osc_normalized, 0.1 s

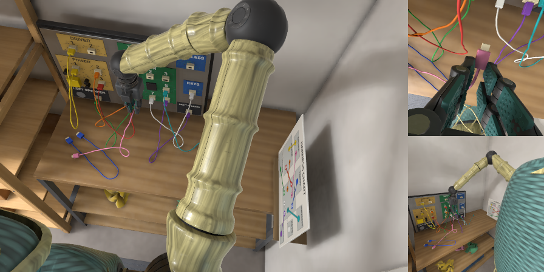R 734 -174 1034, 7 -2 -100, -39 -92 -1, 15. Camera 33 -214 1954, 49 -17 -85, -21 -98 8

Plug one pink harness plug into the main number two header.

[0.081, -0.076, 0.053, -0.001, -0.003, 0.033, 0.86]
